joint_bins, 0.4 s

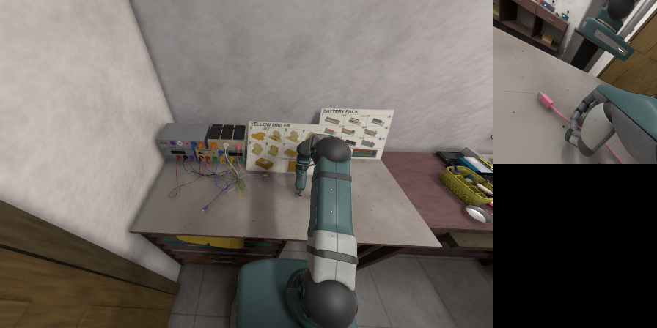R joints 9 58 77 83 -164, 510 -94 6, -7 -16 -98, -93 37 1, 0, tips 18 37 106, 20 49 108, 7 45 62. Torso joints 625. Base. Camera 19 177 756, 68 3 -74, 4 -100 0

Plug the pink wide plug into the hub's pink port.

127 130 128 126 128 0 127 125 130 127 130 130 128 128 128 128 128 128 128
